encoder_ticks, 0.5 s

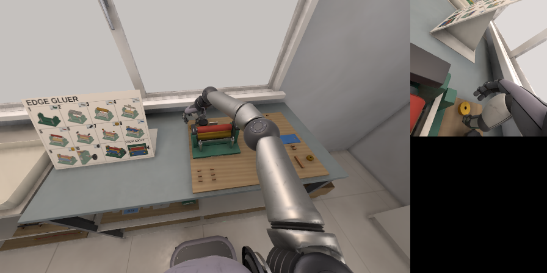R joints 98 13 61 40 -37 -52 -48, 665 -19 839, 0 0 -100, 51 86 0, 40, tips 12 13 104, 20 65 106, 5 66 105, -8 34 55. Torso joints 660. Base. Head -8 49. Camera 129 -13 1330, 65 -10 -75, -15 -99 0
3163,2192,2746,2500,1627,1461,1499,40,12,13,104,20,65,106,5,66,105,-8,34,55,660,0,0,2048,1952,2601

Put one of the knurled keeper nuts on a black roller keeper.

3137,2184,2747,2482,1630,1472,1482,40,13,13,104,20,65,106,5,66,105,-8,34,55,660,0,0,2048,1952,2601
